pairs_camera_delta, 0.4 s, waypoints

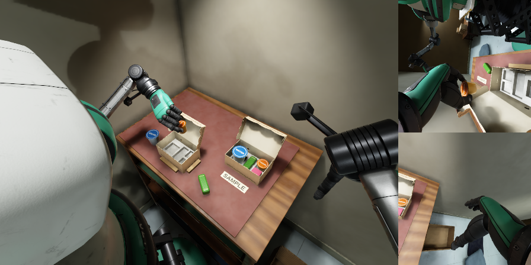R 293 102 412, 7 68 73, 89 -37 26, 96, tips 15 -12 123, 21 106 124, 4 106 125, -13 107 122, -28 104 102. L -68 -25 700, 69 51 52, -13 -62 78, 20, tips 15 -22 124, 15 -70 125, 7 -44 66, -10 -41 59, -21 -41 53. Base. Camera 687, -7 -68 -73

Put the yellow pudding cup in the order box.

R: position x=+0 y=+0 z=+0 rotation rx=+0.0 ry=+0.0 rz=+0.0 | L: position x=+7 y=+59 z=+55 rotation rx=-1.0 ry=+1.6 rz=-1.7 grip=-15 thumb thumb_x=+0 thumb_y=-7 thumb_z=-1 index index_x=+1 index_y=+6 index_z=-1 middle middle_x=+0 middle_y=+0 middle_z=+0 ring ring_x=+0 ring_y=+0 ring_z=+0 little little_x=+0 little_y=+0 little_z=+0 | base forward=+0 left=+0 turn_left=+0.0
